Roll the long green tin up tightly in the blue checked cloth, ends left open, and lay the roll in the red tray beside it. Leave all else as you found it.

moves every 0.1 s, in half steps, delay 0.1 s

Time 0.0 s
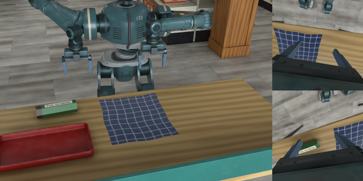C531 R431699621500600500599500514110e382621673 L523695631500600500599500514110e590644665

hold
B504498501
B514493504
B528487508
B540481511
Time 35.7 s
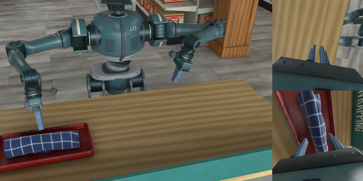C531 R403713532521586453522449417070e358670625 L549707615467594493479500598014e613660678

R492432535
R495450525
R497470514
R499488506
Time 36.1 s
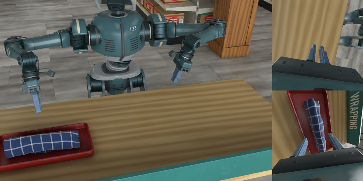C531 R401699539521586454522450416070e355667629 L550707615467594493479500598014e613660678

hold
hold
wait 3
R500502498
hold
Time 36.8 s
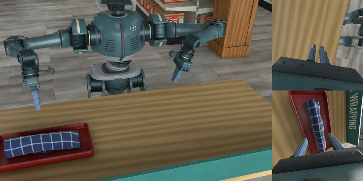C531 R401697540521586454522450416070e355667630 L549707615467594493479500598014e613660678

hold
hold
hold
hold
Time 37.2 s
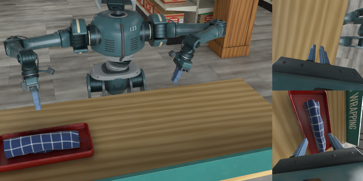C531 R401697540521586454522450416070e355667630 L550707615467594493479500598014e613660678

hold
hold
hold
hold
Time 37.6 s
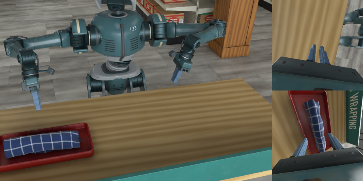C531 R401697540521586454522450416070e355667630 L550707615467594493479500598014e613660678

done
